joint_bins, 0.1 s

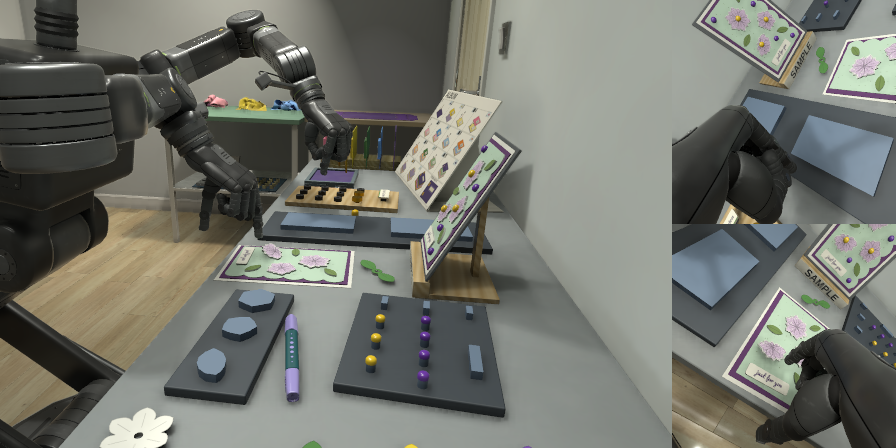R joints 104 37 -91 138 61 -93 98, 380 -84 58, -9 0 -100, 99 5 -9, 52, tips 15 2 126, 15 94 127, 6 43 74, -10 40 66, -21 39 59. L joints 136 47 -124 116 88 -42 35, 503 138 113, 0 -1 -100, -82 57 0, 0, tips 21 -44 80, 18 -46 124, 7 -44 75, -10 -40 66, -22 -39 60. Torso joints 179. Base. Camera 644 -815 325, -11 94 -32, 99 13 3

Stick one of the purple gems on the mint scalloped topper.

128 128 128 128 128 128 128 185 128 128 128 128 129 128 128 128 128 128 128 128 128 128 128 128 128 128 128 128 128 128 0 128 128 128 128 128 128 128 128 128 128 128 128 128 128 128 128 128 128 128
